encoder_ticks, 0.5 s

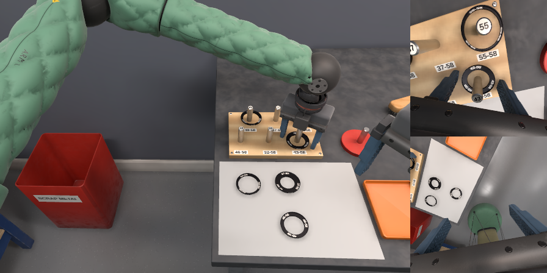R joints 109 36 -85 113 -70 98 -100, 640 -49 1109, 0 0 -100, 0 -100 0, 110. L joints 108 41 -118 98 102 -72 74, 821 217 847, 0 0 -100, 38 -93 0, 72. Torso joints 537. Camera 341 -50 1441, 37 54 -75, 80 -60 -4
3288,2454,1080,3336,1254,3166,907,110,3281,2510,702,3160,3204,1226,2891,72,537

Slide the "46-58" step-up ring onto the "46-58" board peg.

3288,2454,1080,3337,1254,3166,907,110,3326,2515,719,3174,3236,1183,2895,72,536
